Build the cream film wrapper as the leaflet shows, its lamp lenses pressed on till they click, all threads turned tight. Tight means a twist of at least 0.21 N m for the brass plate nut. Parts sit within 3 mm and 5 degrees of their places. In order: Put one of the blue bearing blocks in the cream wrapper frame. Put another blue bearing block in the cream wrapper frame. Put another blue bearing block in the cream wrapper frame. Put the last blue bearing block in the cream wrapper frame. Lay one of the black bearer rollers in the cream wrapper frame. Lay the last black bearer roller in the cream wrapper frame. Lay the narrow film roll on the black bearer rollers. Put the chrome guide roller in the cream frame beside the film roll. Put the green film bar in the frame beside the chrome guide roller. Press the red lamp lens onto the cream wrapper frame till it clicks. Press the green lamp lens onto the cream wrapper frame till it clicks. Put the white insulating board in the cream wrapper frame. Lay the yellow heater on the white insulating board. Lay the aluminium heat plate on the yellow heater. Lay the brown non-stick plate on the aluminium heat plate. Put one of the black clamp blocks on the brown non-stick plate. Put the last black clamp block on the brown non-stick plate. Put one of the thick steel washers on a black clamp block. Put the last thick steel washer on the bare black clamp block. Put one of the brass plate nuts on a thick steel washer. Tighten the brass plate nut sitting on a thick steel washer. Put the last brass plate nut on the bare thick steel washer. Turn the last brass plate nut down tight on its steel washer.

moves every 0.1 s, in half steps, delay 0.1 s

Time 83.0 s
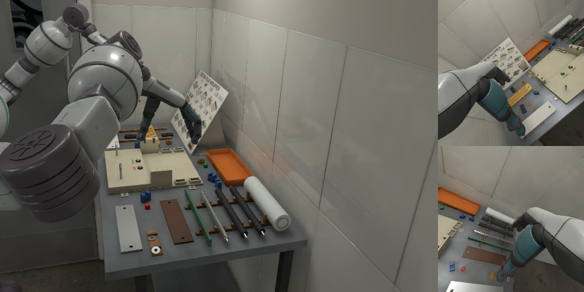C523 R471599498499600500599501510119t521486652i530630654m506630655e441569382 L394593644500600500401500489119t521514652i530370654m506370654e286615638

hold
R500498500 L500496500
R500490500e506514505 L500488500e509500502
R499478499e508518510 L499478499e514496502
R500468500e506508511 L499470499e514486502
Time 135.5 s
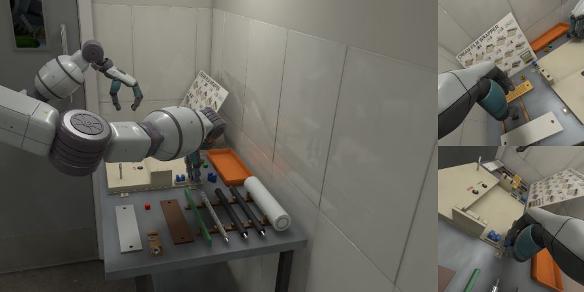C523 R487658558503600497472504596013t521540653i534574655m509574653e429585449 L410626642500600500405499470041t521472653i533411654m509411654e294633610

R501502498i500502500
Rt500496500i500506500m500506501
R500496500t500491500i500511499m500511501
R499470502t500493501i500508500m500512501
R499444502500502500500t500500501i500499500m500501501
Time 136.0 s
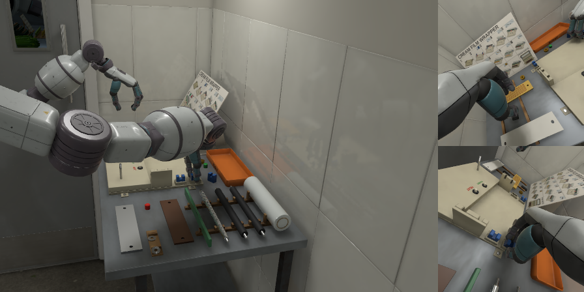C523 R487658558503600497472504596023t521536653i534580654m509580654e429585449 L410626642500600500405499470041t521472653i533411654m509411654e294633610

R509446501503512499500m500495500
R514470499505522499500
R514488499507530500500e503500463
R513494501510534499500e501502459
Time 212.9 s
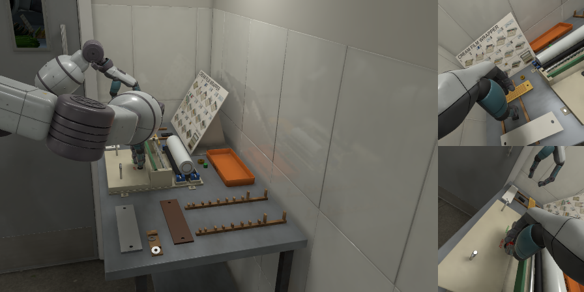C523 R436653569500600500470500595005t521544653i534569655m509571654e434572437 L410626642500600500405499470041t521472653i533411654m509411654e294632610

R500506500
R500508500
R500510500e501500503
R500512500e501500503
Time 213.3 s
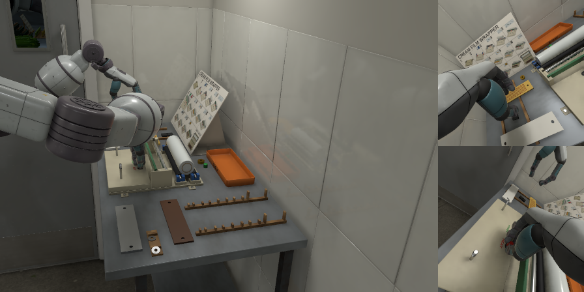C523 R436654569500600500470500595005t521544653i534569655m509571654e434573437 L410626643500600500405499470041t521472653i533411654m509411654e294632610

R500510500
R501514498
R501516498499500502500
R500520500
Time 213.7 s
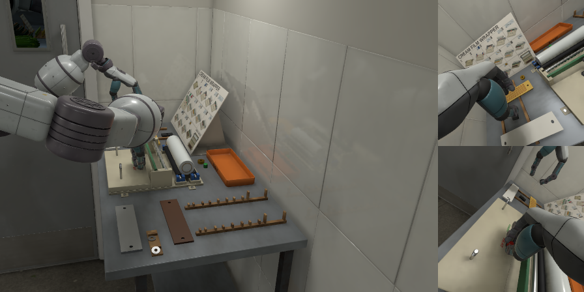C523 R436655569500600500470500595005t521544653i534568655m509571654e434573437 L410626642500600500405500470041t521472653i533411654m509411654e294632610

R500522500
hold
hold
R501514498
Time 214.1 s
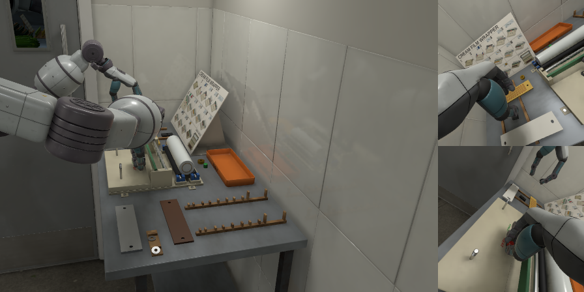C523 R436656569500600500470500595004t521544653i534568654m508570653e434573438 L409626642500600500405500470041t521472653i533411654m509411654e294632610

R501510498
R501506498
R501502498
R500502500
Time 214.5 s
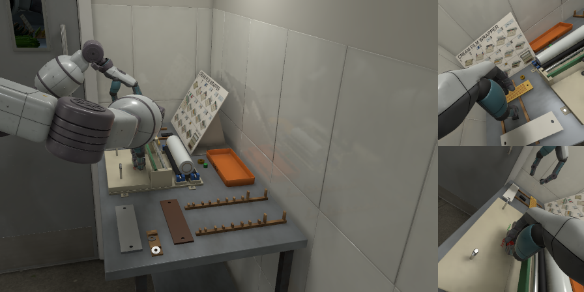C523 R436656569500600500470500595004t521545652i534568655m508571653e434573438 L410626642500600500405499470041t521472653i533411654m509411654e294633610

R500502500
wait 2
Rt501508498i499496499m500496499
Rt500499500i500499500m500499500
Ri500501500m500501500
hold
Rt500500499i500501500m500501500
Rt500499500i500501500m500501500
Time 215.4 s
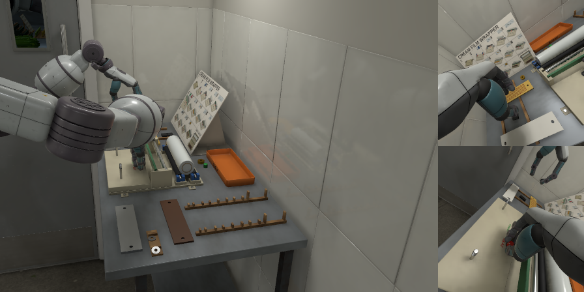C523 R436656569500600499470501595008t522543652i534570655m508572654e434573438 L410626643500600500405500470041t521472653i533411654m509411654e294632610

Rt500495500i500505499m500506500
Rt500493501i500511500m500508501
Rt500495501i500510499m501508501
Rt500499501i499505500m501502501
R500484500m500499500
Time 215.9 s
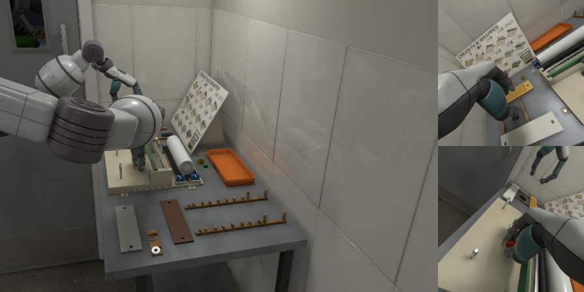C523 R436656569500600499470501595022t521537653i534579655m509580654e434573438 L410626642500600500405499470041t521472653i533411654m509411654e294632610

R500456500t500501500i499498500m500498500e508472493
R500442500i500498500e511464493
R498446499e508470493
R498466499e506482494
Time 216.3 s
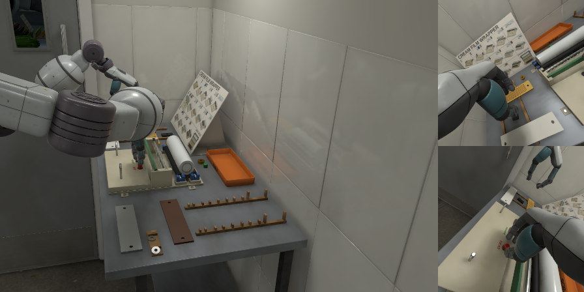C523 R437648569500600499470500595021t521538653i533579654m509579654e435568437 L410626643500600500405500470041t521472653i533411654m509411654e295632610

R502484501
R500498500
hold
hold
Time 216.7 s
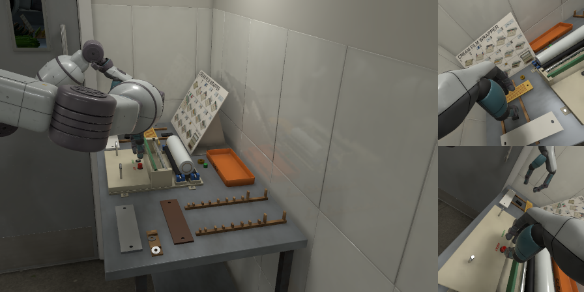C523 R436644569500600499470501595021t521538653i534579654m509579654e436566436 L410626642500600500405499470041t521472653i533411654m509411654e294633610

Rt500498500i500502501m500499500
Rt500488502i499515503m499491493
Rt499470503i495530503m498478472
Rt500461501i492541499m499479453
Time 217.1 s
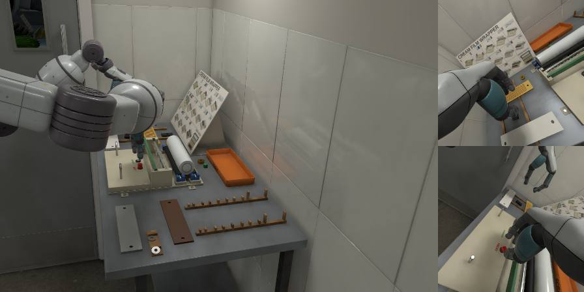C523 R436643569500600499470501595029t521531655i533588657m508572650e436566436 L410626642500600500405500470041t521472653i533411654m509411654e294633610

Rt500463496i490534495m500487455
Rt501476495i493520495m501499471
Ri496508497m501500486
hold
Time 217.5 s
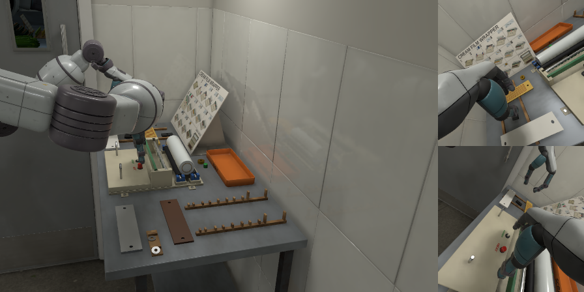C523 R436643569500600499470501595082t521489652i523628653m508555598e436566436 L410626643500600500405499470041t521472653i533411654m509411654e294633610

Rm500499497
hold
Rm500500499
hold
R502498501t500507502i500493502
R510482503t500511502i500488502
R521460508500502500500t500513501i500486501
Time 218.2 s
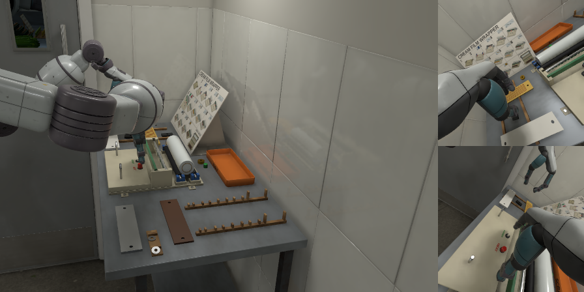C523 R436643569500600499470501595083t522488652i522628653m508554593e436566436 L410626643500600500405499470041t521472653i533411654m509411654e294633610

R546460516500510500500t500512500i500488500
R574480524500520500500t499511500i499490500e502484524
R590494532500526500500t499510500i499490500e501490533
R595496535501526498500t500511500i500490500e500494539
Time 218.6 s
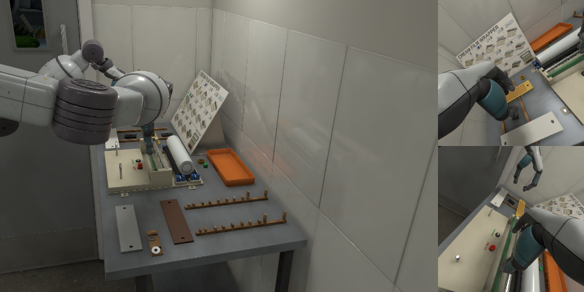C523 R446637572499600499477501597058t522504653i522611654m508554593e437563439 L410626642500600500405499470041t521472653i533411654m509411654e294633610

R595502535501524498500t500511500i500489500e497498545
R596498533501524498500t500510500i500489500e497496549
R595498532501524498500t500510500i500489500e494496554
R594502534501524498500t500509500i501489500e494498559
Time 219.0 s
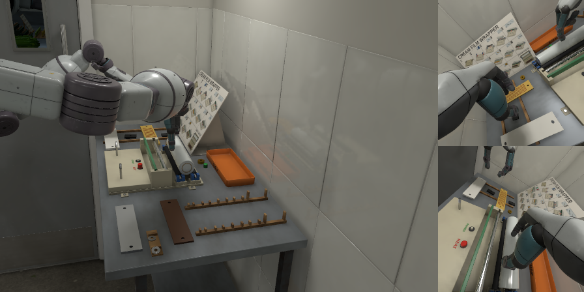C523 R467636580499600499496501600038t521517653i521597654m508554593e436562449 L410626643500600500405500470041t521472653i533411654m509411654e294632610

R595500535502526497500t500509500i501489500e490498564
R595506535500526496500t500509500i501489500e485502573
R586516532500522496500t500510500i500496500e480506578
R569536524499516497500t500509500i500496500e474518577
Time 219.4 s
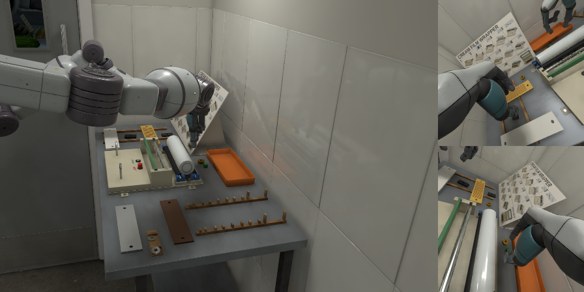C523 R488636587498600500514500599021t521528653i523583655m508554593e434562464 L410626643500600500405500470041t521472653i533411654m509411654e294632610

R542544515500510496500t500502499i500496499e477524556
R517544507500504496500t500499500i500500501e485522526
R504530500t500501500i500499500
Rt501506499i501496499m500500499
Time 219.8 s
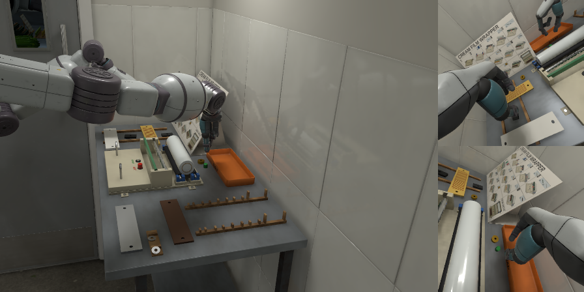C523 R498644591499600500522500598013t521534653i523580655m508554593e429566477 L410626643500600500405500470041t521472653i533411654m509411654e294632610

Rt500501500i500499500m500500501
Rt500501500i500499500m500500501
Rt500504499i500496499m500500498
Rt500500501i500501500m500500499
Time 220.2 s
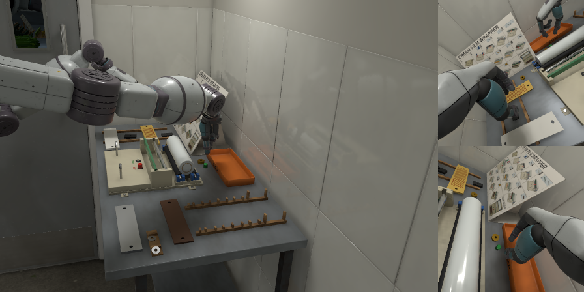C523 R498646590500600500522500598010t521537653i523579655m508554593e429567477 L410626642500600500405499470041t521472653i533411654m509411654e294632610

R499508502500502500500t500499500
R493530508500506500500m500500501
R490550513502510501500t500499500
R490554513500512500500
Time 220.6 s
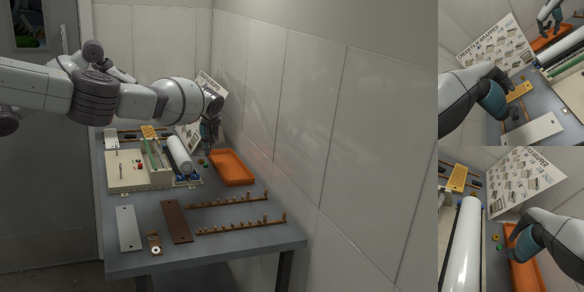C523 R497649591500600500524500597009t521537653i524579655m509554592e428568478 L410626642500600500405500470041t521472653i533411654m509411654e294632610

R493546512500510500500
R493540508
R497538501
R500530500
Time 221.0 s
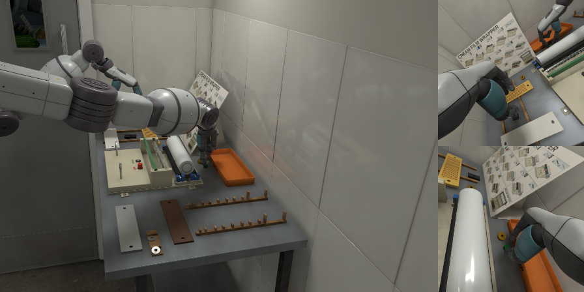C523 R495660593499600500530500595010t521537653i523579655m509554593e425574482 L410626643500600500405499470041t521472653i533411654m509411654e294632610

R499522502
R500512500
hold
R500508500
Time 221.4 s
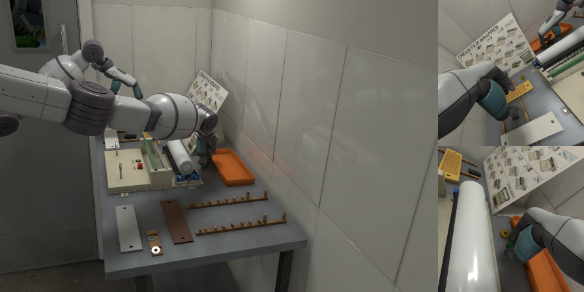C523 R495663593499600500531500595010t521536653i524579655m509554593e423576484 L410626642500600500405500470041t521472653i533411654m509411654e294632610

Rt500503500i500499500
Rt500505500i500496500
hold
Rt500506500i500496500
Rt500507499i500496500
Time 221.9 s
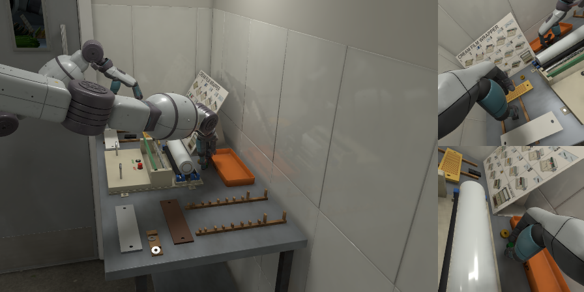C523 R495663593499600500531500595007t521538654i524576655m509554593e423576484 L409626642500600500405500470041t521472653i533411654m509411654e294633610

Rt500507499i500496500
Rt500508499i500495500
Rt501504499i501498499
Rt501510497i501493497m500500498
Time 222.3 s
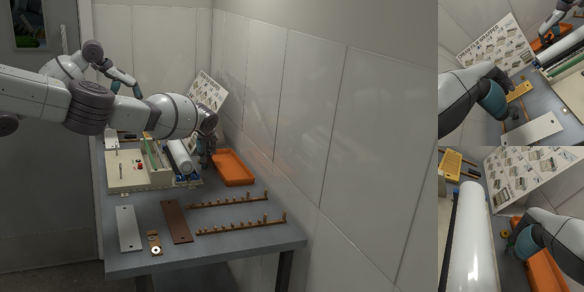C523 R495663594499600500531500595003t521540654i524573655m509554593e423576484 L410626642500600500405500470041t521472653i533411654m509411654e294633610

Rt502516495i502488495m500499496
Rt502517494i502486495
Rt502517495i502487496m500500496
Rm500500496
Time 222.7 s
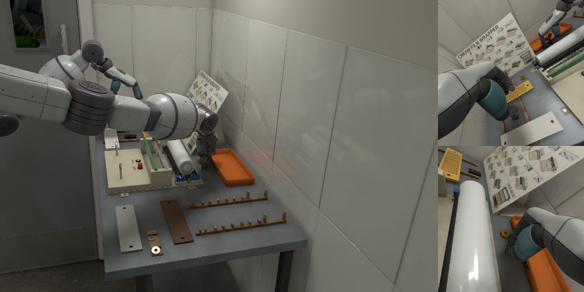C523 R495663593499600500531500595001t521541653i524572654m509554589e423576484 L410626642500600500405500470041t521472653i533411654m509411654e294633610

Rm500500496
R500508500m500500496
R500496500
R500468500m500500496e519474476
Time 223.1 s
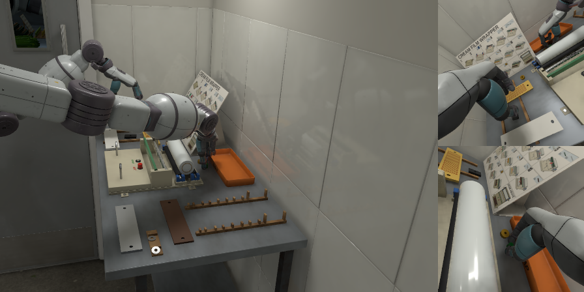C523 R495663593499600500531500595001t521541653i524572654m509554584e423576484 L410626642500600500405500470041t521472653i533411654m509411654e294633610

R502434501t502514496i502488496m500500496
R501408498t502514496i502487496
R486408496500498500500m500501498
R465416496500494500500m500502499e532448445
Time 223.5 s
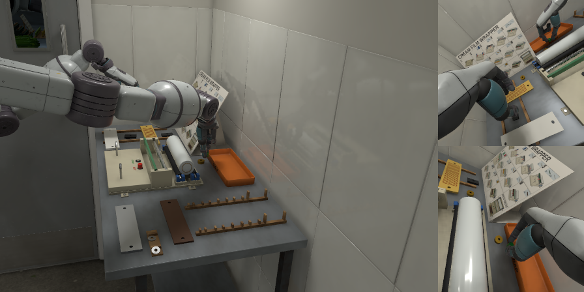C523 R495649593500600500530500595001t521542653i524573655m509554580e428569478 L410626643500600500405500470041t521472653i533411654m509411654e295632610

R442436492500486500500t502515496i502486495e527456442
R419464488499476502500e520478442
R406486487501472503500e514494448
R400502485501470503500e511504453
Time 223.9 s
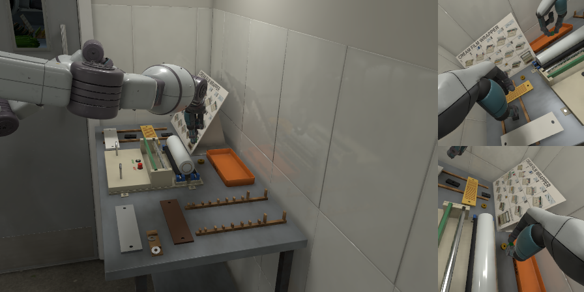C523 R481637591501600500518500598002t521542653i524573655m509556579e434560465 L410626643500600500405500470041t521472653i533411654m509411654e294632610

R401498486499470502500
R399500487499472502500
R399502487499472502500
R399502487499470502500e501506478
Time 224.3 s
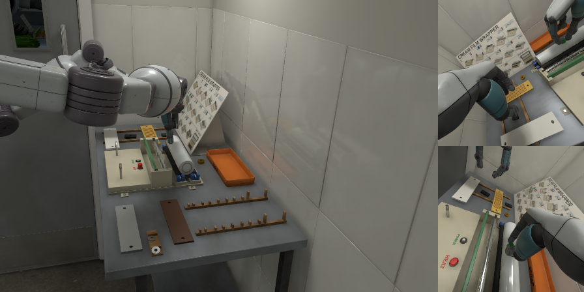C523 R459637588502600500497500600002t521542653i524573655m509556579e436560456 L410626643500600500404500470041t521472653i533411654m509411654e294632610

R400504488498470503500e502504485
R406510487498468503500e499512490
R418528489498472503500e496524495
R441550494501484503500e491532499
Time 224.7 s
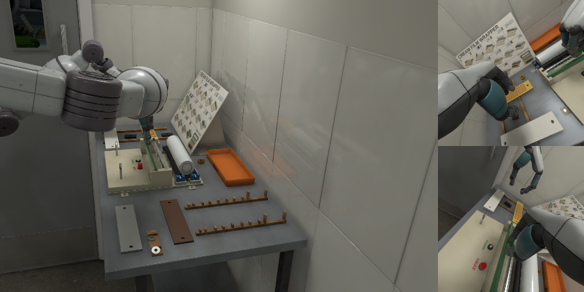C523 R438638585501600500475500597002t521542653i524573655m509556579e436562451 L410626642500600500405499470041t521472653i533411654m509411654e294633610

R465568496t503513496i502487496e489538503
R487562499t503512496i502489496
R496544500t502507498i501493498m500500499
R500520500t502506498i501494498
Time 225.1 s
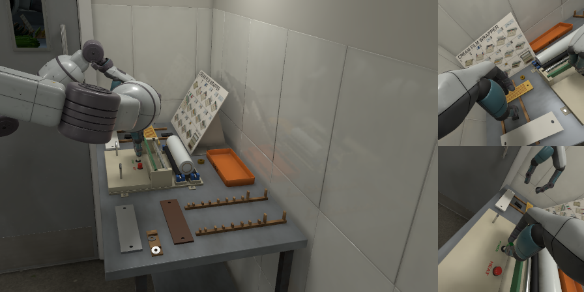C523 R432651585500600500470500596002t521542653i524573655m509556579e434568452 L410626642500600500405499470041t521472653i533411654m509411654e294632610

Rt501506498
R500500500
hold
hold
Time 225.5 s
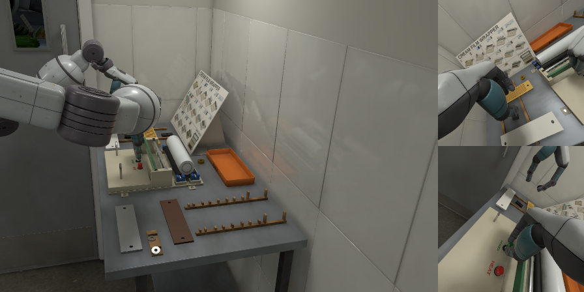C523 R432652585500600500470500596003t522541653i524573655m509556578e434570452 L410626642500600500405500470041t521472653i533411654m509411654e294632610

hold
R499502497
R497506494497500501500
R498508496
R498506499
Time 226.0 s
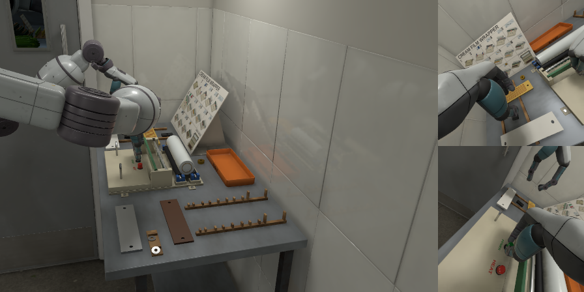C523 R432653584500600499470501596003t522541653i524573655m509556578e434570452 L410626642500600500405499470041t521472653i533411654m509411654e294632610

R500506500
R500508500
R500508500
R500510500
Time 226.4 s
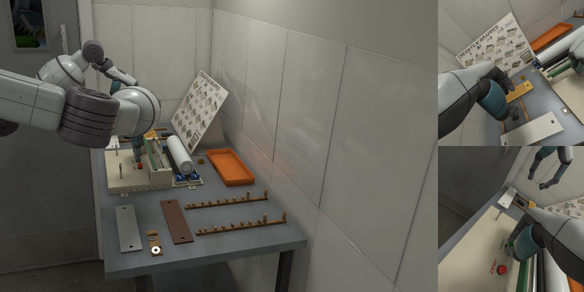C523 R431655584500600499470501596003t522541653i524573655m509556578e433571452 L410626643500600500405499470041t521472653i533411654m509411654e294632610

R500510500
R500512500t500508498i501492498
R500516500t500510498i501491497m500500501
R500518500t501512497i502489497
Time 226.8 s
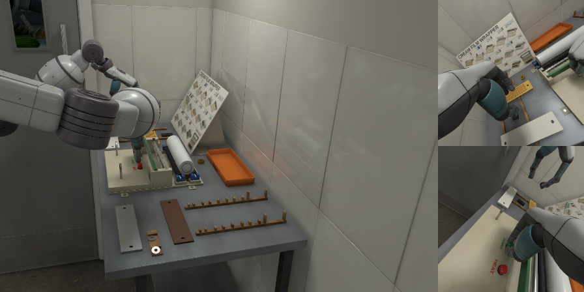C523 R431656584500600499471501596003t522541653i524573654m509556578e433572452 L410626642500600500405500470041t521472653i533411654m509411654e294632610

R501518498t501513496i502489496
R501522498t501515496i502487496
Rt501517495i502486495
hold
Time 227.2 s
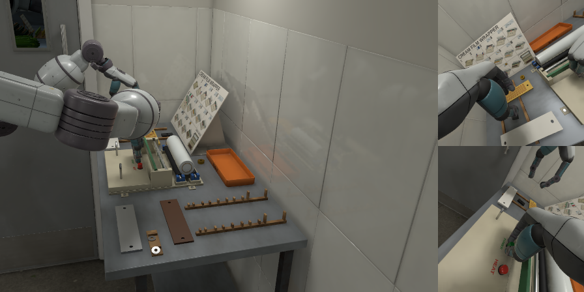C523 R431656584500600500471500596002t521542653i524572654m509556579e433573452 L409626642500600500405500470041t521472653i533411654m509411654e294632610

R503520499
R503514499
R503510499
R502504501
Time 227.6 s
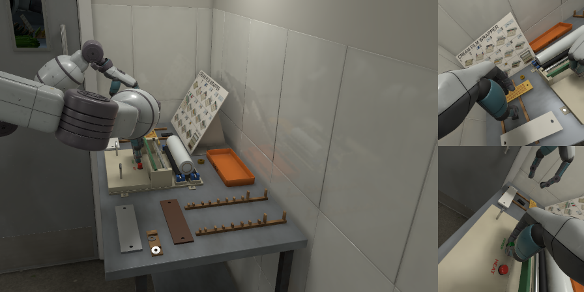C523 R431656584500600499471501596002t521542653i524572654m509556579e433573452 L409626642500600500405499470041t521472653i533411654m509411654e294632610

hold
hold
hold
R503504499
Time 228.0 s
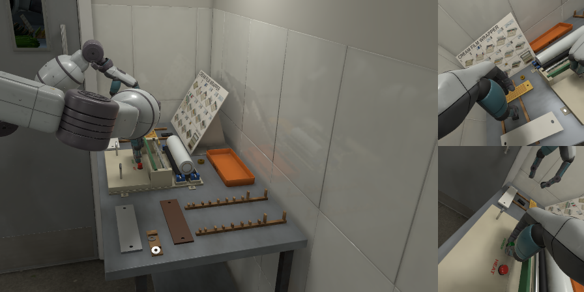C523 R431656584500600499471501596001t521542653i524572654m509556579e433573452 L410626642500600500405500470041t521472653i533411654m509411654e294632610

R502500501
hold
hold
hold
R500500500
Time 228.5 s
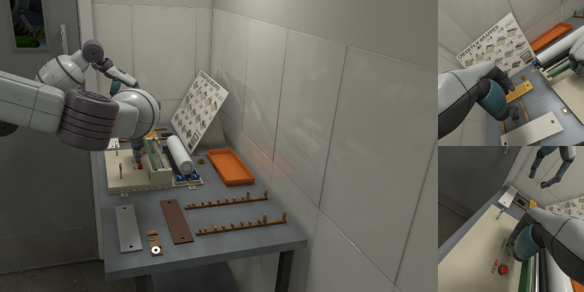C523 R431656584500600499471501596001t521542653i524572654m509556579e433573452 L410626642500600500405500470041t521472653i533411654m509411654e294632610

hold
hold
hold
hold
